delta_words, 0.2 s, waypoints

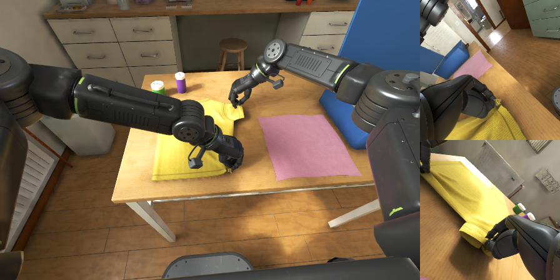R 105 423 495, 1 100 0, -100 1 1, 0, tips 13 43 100, 17 51 105, 2 47 104, -10 43 102, -24 44 92. L 55 440 254, 1 100 -1, -100 1 -8, 0, tips 14 -42 101, 18 -51 106, 3 -44 103, -10 -42 103, -23 -43 92. Base. Camera 460, 0 79 62, 100 0 0

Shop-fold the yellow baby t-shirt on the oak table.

R left 13 up 21 near 2 tipright 1t504523485i499477489m502490495r500501500l500500500 L left 3 up 7 near 1 tipright 2t504474483i498526488m502507497r500500500l500500500 B500500500
